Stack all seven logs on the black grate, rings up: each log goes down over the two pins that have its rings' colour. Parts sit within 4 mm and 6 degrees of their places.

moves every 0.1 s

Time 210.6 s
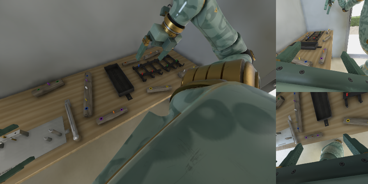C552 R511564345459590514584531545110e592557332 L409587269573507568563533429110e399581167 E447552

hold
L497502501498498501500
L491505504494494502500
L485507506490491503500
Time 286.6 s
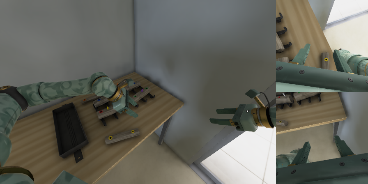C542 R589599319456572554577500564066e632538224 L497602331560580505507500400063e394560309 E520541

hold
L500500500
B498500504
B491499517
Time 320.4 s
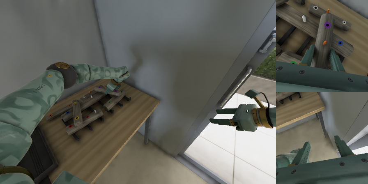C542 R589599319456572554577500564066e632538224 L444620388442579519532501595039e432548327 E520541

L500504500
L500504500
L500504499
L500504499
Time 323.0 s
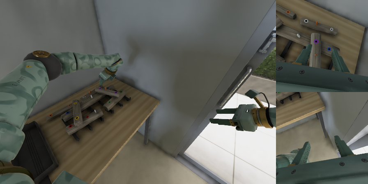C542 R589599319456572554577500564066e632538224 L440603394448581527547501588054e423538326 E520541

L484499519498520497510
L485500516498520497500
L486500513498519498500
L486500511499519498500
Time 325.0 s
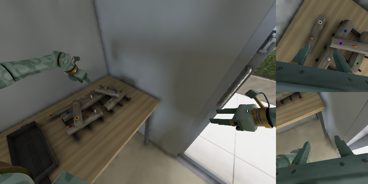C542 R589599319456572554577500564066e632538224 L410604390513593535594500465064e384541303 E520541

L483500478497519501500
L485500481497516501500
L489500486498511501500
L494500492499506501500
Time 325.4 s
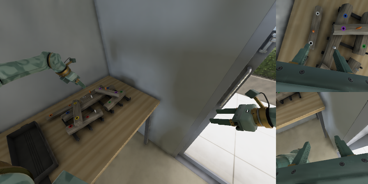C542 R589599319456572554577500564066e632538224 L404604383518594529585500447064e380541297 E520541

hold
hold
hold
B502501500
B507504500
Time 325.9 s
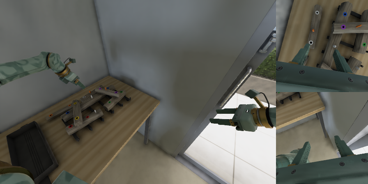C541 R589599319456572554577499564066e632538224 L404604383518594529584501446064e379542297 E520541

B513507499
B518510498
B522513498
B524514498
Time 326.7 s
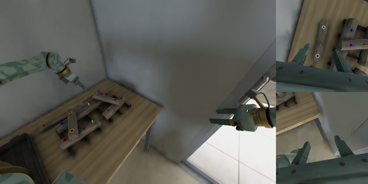C542 R589599319456572554577500564066e632538223 L404604383518594529584500446064e380541297 E520541

hold
hold
hold
hold
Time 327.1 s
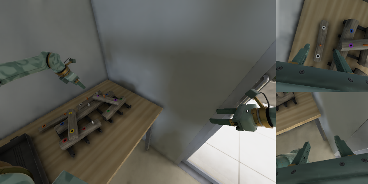C542 R589599319456572554577500564066e632538224 L404604383518594529584500446064e379541297 E520541

hold
hold
hold
L501512499
L501525500
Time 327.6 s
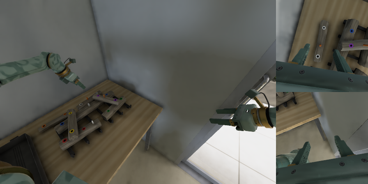C542 R589599319456572554577500564066e632538224 L404605383518594529584500446064e380542297 E520541

L501530500
L501525500
L501514499
hold
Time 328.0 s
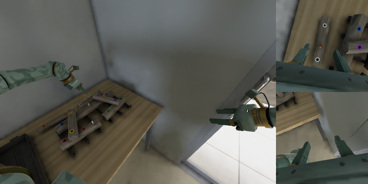C542 R589599319456572554577500564066e632538224 L405616383518594529584500446064e381544299 E520541

hold
hold
L501512503500499500500
L503524507
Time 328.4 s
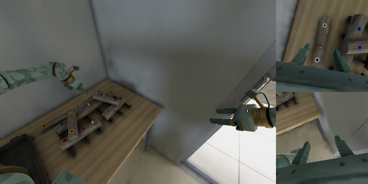C542 R589599319456572554577500564066e632538224 L405617383518594529585500447064e381545300 E520541

L504533508
L504535508
L503534505
L502530503
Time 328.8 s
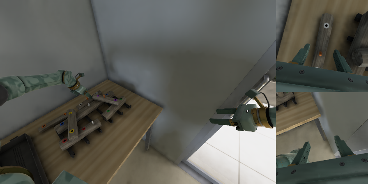C542 R589599319456572554577500564066e632538224 L407631386518594529585500447064e387551305 E520541

L501525501
L500521500500500499500
L500516500
L500511500
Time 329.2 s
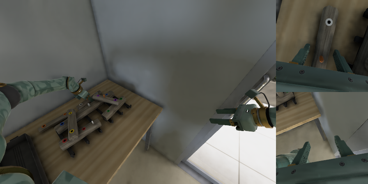C542 R589599319456572554577500564066e632538224 L407641387519594529585499447064e391556307 E520541

L500506500
hold
hold
L500499499501500500460
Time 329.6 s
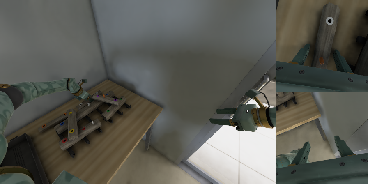C542 R589599319456572554577500564066e632538224 L407643387519594529585499447064e391557308 E520541

L499499499501500500460
L499500499500500500460
L500500500500500500490
L500500500500500500490
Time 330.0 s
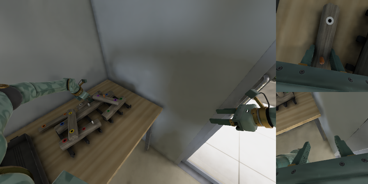C542 R589599319456572554577500564066e632538224 L407642387519594529585500447039e391557307 E520541

L500500500500500500490
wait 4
L500484500
L500467500
L500450500
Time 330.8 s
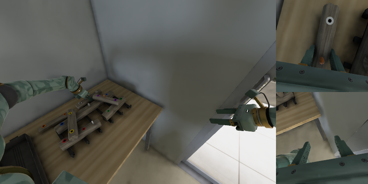C542 R589599319456572554577500564066e632538223 L407637387518594529585500447039e389553306 E520541

L501442499500500500500
L503439499500502500500
L507442500500505500500e493477495
L514451500500511500500e498482498
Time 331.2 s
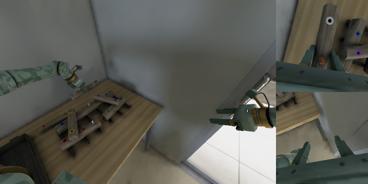C542 R589599319456572554577500564066e632538224 L408614387519594528583500444039e384544302 E520541

L521462500500516500500
L524477499500519500500
L525489498500520499500
L524496497500520499500
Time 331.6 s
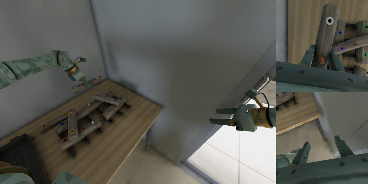C542 R589599319456572554577500564066e632538224 L416604387524594523569500428039e386541305 E520541

L524498496500519500500
L524498496501519500500
L523499495501519500500
L521499494500520500500
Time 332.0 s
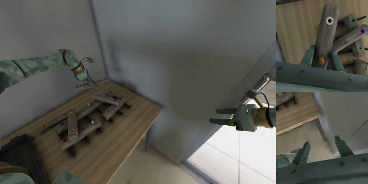C542 R589599319456572554577500564066e632538224 L427604385531594515543500410039e390541308 E520541

L520498493500520500500
L520498493500519500500
L519498492500519500500
L518498492500519500500
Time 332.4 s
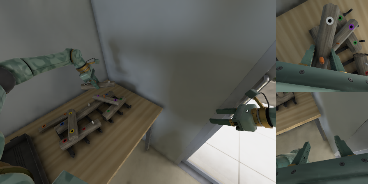C542 R589599319456572554577500564066e632538224 L435604382533594505516500401039e394541311 E520541

L517498492500520500500
L517498492500520500500
L516498492500519500500
L515498491500519500500
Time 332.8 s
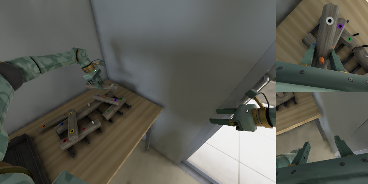C542 R589599319456572554577500564066e632538224 L442604379534594496487500401039e398541315 E520541

L514499491500519500500
L513499491500519500500
L513498492500519500500
L512498492500519500500
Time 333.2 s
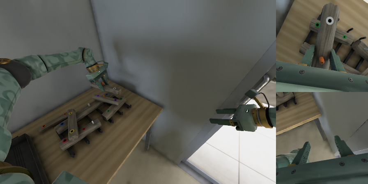C542 R589599319456572554577500564066e632538224 L447604376531594488463500407039e403541317 E520541

L511498492500520500500
L510499491500520500500
L510498492500519500500
L510498493500519500500
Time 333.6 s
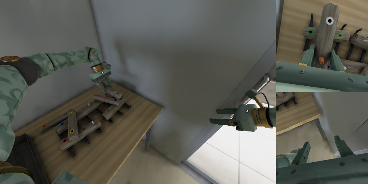C542 R589599319456572554577500564066e632538224 L453604372526594478436500423039e407540320 E520541

L509498493500519500500
L508498493500519500500
L507499494500519500500
L506499495500516500500
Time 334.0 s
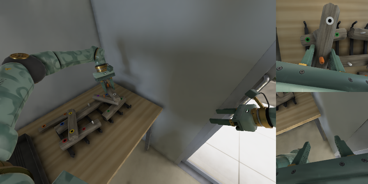C542 R589599319456572554577500564066e632538224 L456604370519594472417500444039e412539322 E520541

L504498496500511500500
L502498498500506500500
hold
hold
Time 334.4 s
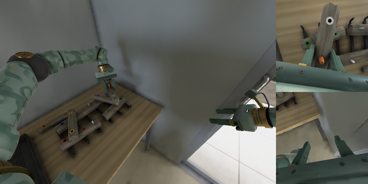C542 R589599319456572554577500564066e632538224 L457604369516594470412500453039e415538323 E520541

L490498490
L479498481e471494487
L469498472499500499500e461493480
L465498468
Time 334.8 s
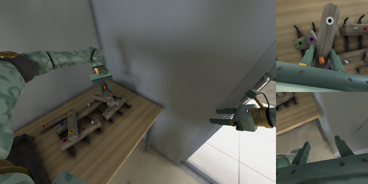C542 R589599319456572554577500564066e632538224 L452604364516594471412500453039e405537318 E520541

L463499466
L462502466
L465507468498500500500
L470513472
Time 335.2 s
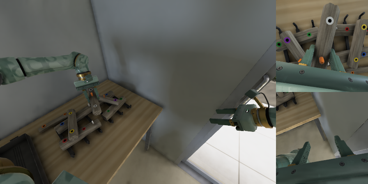C542 R589599319456572554577500564066e632538224 L435605349516594469412500453039e388537307 E520541

L478519480
L486522487
L493520493
L497516497
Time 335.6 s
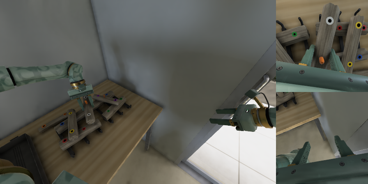C542 R589599319456572554577500564066e632538224 L428614343516593468411499454039e383541302 E520541

L499508500
L500502500
hold
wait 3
L501499499
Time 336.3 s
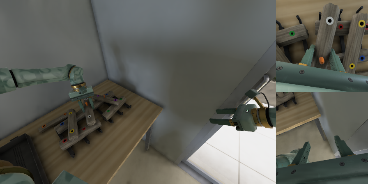C542 R589599319456572554577500564066e632538224 L428617343516593468411499453039e384541302 E520541

L501500499
L501501499
L500503499
L500504499
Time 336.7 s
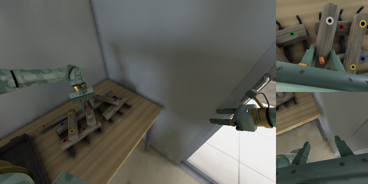C542 R589599319456572554577500564066e632538224 L428618343516593468411500454039e384542302 E520541

L500504499
L500504500
L500504500
L500504500
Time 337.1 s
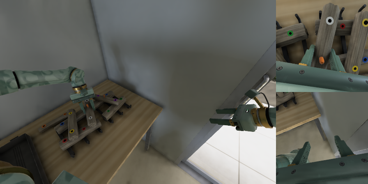C542 R589599319456572554577500564066e632538224 L428620343516593468412499453039e384542303 E520541

L500503499
L500504499
L500504499
L500504500
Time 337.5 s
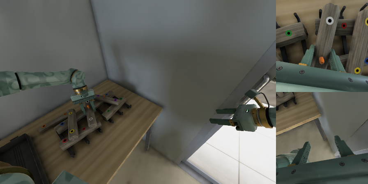C542 R589599319456572554577500564066e632538224 L428623343516593468411499454039e385543303 E520541

L500503500
L500504500
L500504500
hold
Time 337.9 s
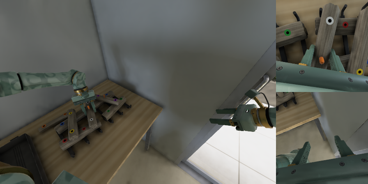C542 R589599319456572554577500564066e632538224 L429624343516593468411499453039e385544304 E520541

L500499500
hold
hold
hold
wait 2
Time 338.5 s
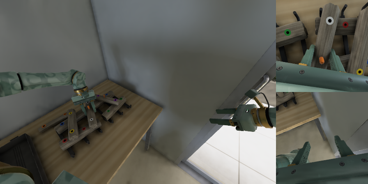C542 R589599319456572554577500564066e632538224 L429624343516593468412499453039e385544304 E520541

L500499499500500500515
L500500499
hold
L499491499
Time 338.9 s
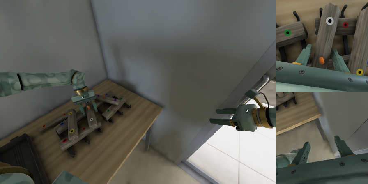C542 R589599319456572554577500564066e632538224 L429624343516593468412499453054e385544304 E520541

L499475499
L501460500500498500500
L503451500499495499500
L504459502498490499500
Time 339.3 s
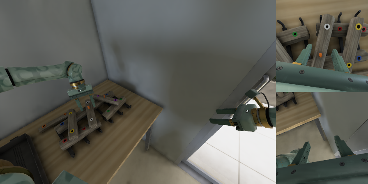C542 R589599319456572554577500564066e632538224 L429610343518593469413500450054e382540301 E520541

L507476504497486498500
L508491506496482497500
L509497507496481497503
L509499508496481497500
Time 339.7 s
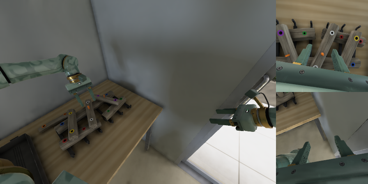C542 R589599319456572554577500564066e632538224 L432604345528591470427500431057e382540300 E520541

L509499509497481496500
L509499511497481496500
L508499514498481496500
L508499515498482496500
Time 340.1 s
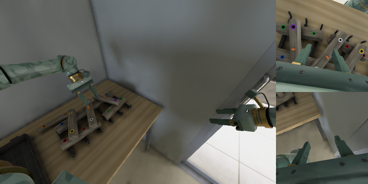C542 R589599319456572554577500564066e632538224 L436603350540588475448499414057e382541300 E520541

L507499516499482496500
L507499517499481496500
L505499519499481495500
L504499520499481495500
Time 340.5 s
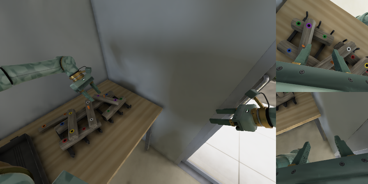C542 R589599319456572554577500564066e632538224 L439603358551585485473499404057e382542301 E520541

L503499521499481495500
L502499522500481496500
L501499523500481496500e501498501
L499498525501481495500
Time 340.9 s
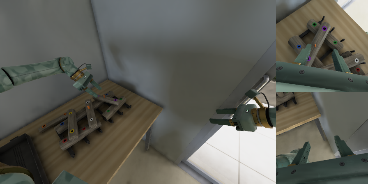C542 R589600319456572554577500564066e632538224 L440603367558582499500499400057e383543301 E520541

L497498526501481495500
L495499525501481496500
L494499525502482496500
L493498523502484496500
